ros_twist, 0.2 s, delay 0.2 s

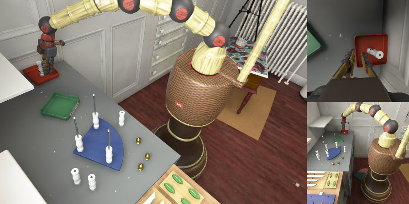R 617 -653 842, 16 -17 -97, 2 -99 17, 22. Base. Camera 994 368 1628, -59 -41 -70, -67 73 14

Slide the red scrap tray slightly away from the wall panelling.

twist: {linear: {x: 0.000, y: 0.004, z: -0.003}, angular: {x: 0.00, y: 0.00, z: 0.00}}
gripper: {position: 0.022}
cmd_vel: {linear: {x: 0.000, y: 0.000}, angular: {z: 0.00}}
